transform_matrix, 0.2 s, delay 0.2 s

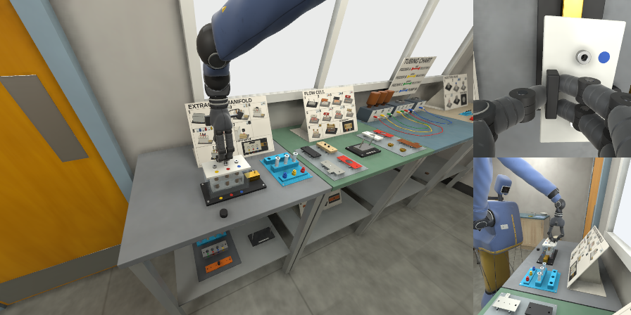R 646 37 1043, -8 -2 -100, -93 -35 8, 6, tips 0 -15 175, 15 13 178, -15 14 178. Base. Head -1 34. Camera 144 -5 1377, 82 -2 -57, -2 -100 0
matrix: 0.348 -0.934 -0.076 0.646 -0.937 -0.348 -0.016 0.037 -0.011 0.077 -0.997 1.043; gripper: 0.006; thumb: 0.000 -0.015 0.175; index: 0.015 0.013 0.178; middle: -0.015 0.014 0.178
base: 0.000 0.000 0.000
head: -0.023 0.599

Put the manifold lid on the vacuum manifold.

matrix: 0.348 -0.934 -0.077 0.646 -0.937 -0.348 -0.017 0.037 -0.011 0.078 -0.997 1.034; gripper: 0.000; thumb: 0.000 0.010 0.162; index: 0.015 -0.008 0.168; middle: -0.015 -0.007 0.168
head: -0.022 0.599
